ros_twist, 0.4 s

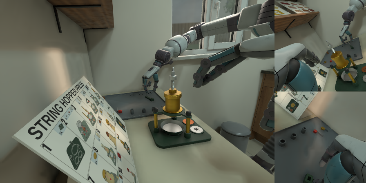R 635 -400 86, 0 0 -100, 94 33 0, 22, tips 21 29 153, 23 88 155, 9 54 93. L 536 192 235, 26 -36 -90, -51 73 -45, 119, tips 21 14 152, 30 -130 154, 6 -130 154. Base. Camera 742 435 344, -1 -95 -30, -100 4 -7

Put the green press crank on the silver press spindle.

right_twist: {linear: {x: -0.005, y: 0.000, z: -0.024}, angular: {x: 0.00, y: 0.00, z: 0.04}}
right_gripper: {position: 0.022}
right_thumb: {thumb_x: 0.000, thumb_y: 0.000, thumb_z: 0.000}
right_index: {index_x: 0.000, index_y: 0.000, index_z: 0.000}
right_middle: {middle_x: 0.000, middle_y: 0.000, middle_z: 0.000}
left_twist: {linear: {x: 0.000, y: 0.000, z: 0.000}, angular: {x: 0.00, y: 0.00, z: 0.00}}
left_gripper: {position: 0.119}
left_thumb: {thumb_x: 0.000, thumb_y: 0.000, thumb_z: 0.000}
left_index: {index_x: 0.000, index_y: 0.000, index_z: 0.000}
left_middle: {middle_x: 0.000, middle_y: 0.000, middle_z: 0.000}
cmd_vel: {linear: {x: 0.000, y: 0.000}, angular: {z: 0.000}}
